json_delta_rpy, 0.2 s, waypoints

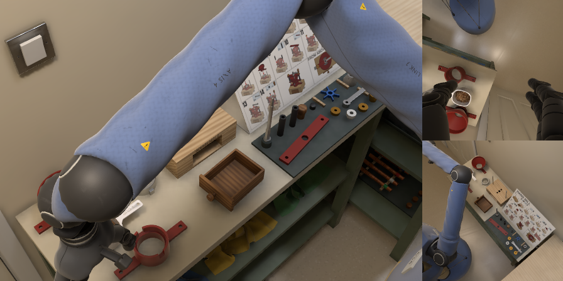R 612 306 238, 0 0 -100, -4 100 0, 146, tips 0 -85 177, 15 83 179, -15 83 179. Base. Camera 243 515 1095, 34 -53 -78, -84 -55 0

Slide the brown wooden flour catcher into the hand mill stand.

{"arm": {"position": {"x": 0.0, "y": -51.3, "z": -17.2}, "rotation": {"roll": 0.0, "pitch": 0.1, "yaw": 8.5}, "grip": 0.85, "thumb": {"thumb_x": 0.0, "thumb_y": 9.0, "thumb_z": -1.0}, "index": {"index_x": 0.0, "index_y": -10.0, "index_z": -1.0}, "middle": {"middle_x": 0.0, "middle_y": -10.0, "middle_z": -1.0}}, "base": {"forward": -0.1, "left": 0.2, "turn_left": 0.0}}
